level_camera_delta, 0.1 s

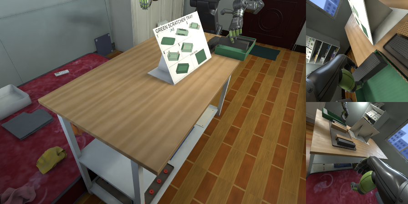R -64 457 1871, 6 99 -15, 27 -16 -95, 36, tips 15 21 124, 21 72 125, 4 72 125, -12 73 122, -27 74 109. L 525 505 1261, 25 95 -19, 56 2 83, 21, tips 15 -21 124, 16 -70 125, 7 -45 63, -10 -43 56, -22 -42 51. Base. Camera 1384, 0 63 78, 100 0 0

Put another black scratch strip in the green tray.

R500500500500500500501t500499500i500500500m500500500r500501500l500500500 L501513499500500500485t501486497i502514497m500501500r500500500l501501501 B500500500
